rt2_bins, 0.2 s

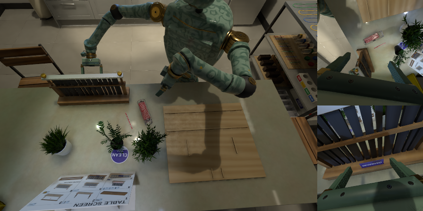R 535 -492 124, 68 48 -55, 58 -81 1, 110. L 485 41 376, 7 -36 -93, 98 18 1, 110. Base. Camera 894 262 1013, -41 -24 -88, -54 84 2

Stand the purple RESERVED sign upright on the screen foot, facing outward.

0 123 125 137 137 115 129 0 128 128 128 128 128 128 0 128 128 128
